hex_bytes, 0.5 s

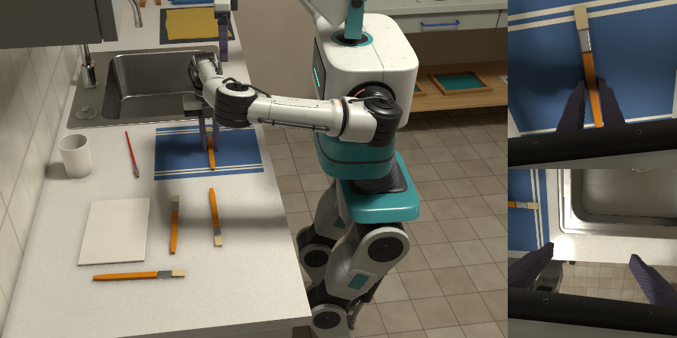R -95 730 1571, 0 100 0, -4 0 100, 128. L -129 907 1293, 0 100 0, 99 0 12, 21. Base. Camera 923, 0 61 79, 100 0 0

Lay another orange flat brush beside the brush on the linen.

80080080080080080000078D7D76287FE7FE7A0CF7800800800
